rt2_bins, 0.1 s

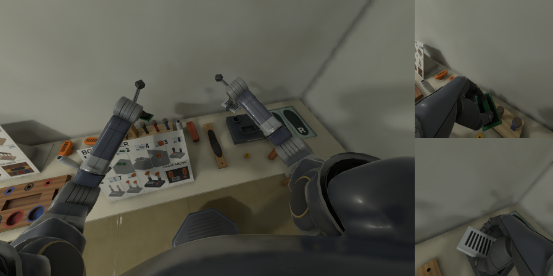R 629 -274 219, 21 15 -96, 58 -82 0, 53, tips 15 13 125, 24 81 126, 7 81 125, -10 43 56, -22 42 51. L 630 181 256, 41 -28 -87, -57 -82 0, 12, tips 16 -29 125, 15 -68 126, 7 -44 68, -10 -42 61, -22 -40 55. Base. Camera 105 -16 743, 54 -13 -83, -23 -97 0

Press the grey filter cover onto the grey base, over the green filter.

0 128 128 128 128 128 128 154 128 128 128 128 128 128 128 128 128 128 128 128 128 128 128 128 128 128 128 128 128 255 128 128 128 128 128 128 128 128 128 128 128 128 128 128 128 128 104 128
